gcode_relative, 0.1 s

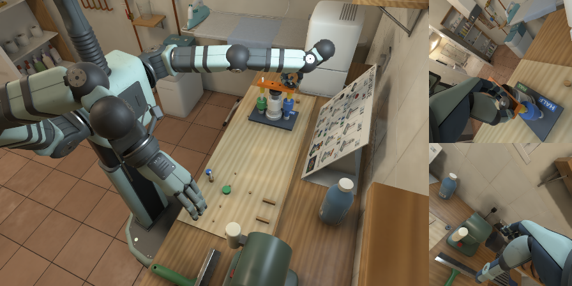R 537 -188 418, 0 0 -100, 100 0 0, 81, tips 13 -10 103, 18 89 104, 3 90 105, -11 90 102. L 478 506 209, 0 0 -100, 100 -3 0, 25, tips 13 -21 105, 20 -58 105, 6 -58 106, -8 -34 56. Base. Camera 786 -354 883, -44 50 -75, 81 57 -9

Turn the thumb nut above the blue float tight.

T2 G91 G1 X-0.4 Y-0.1 Z-0.4 A0.2 B-0.2 C-5.3 S21.1
T2 M100 (thumb) 0.8 -5.2 -0.9
T2 M100 (middle) 0.0 4.0 -1.2
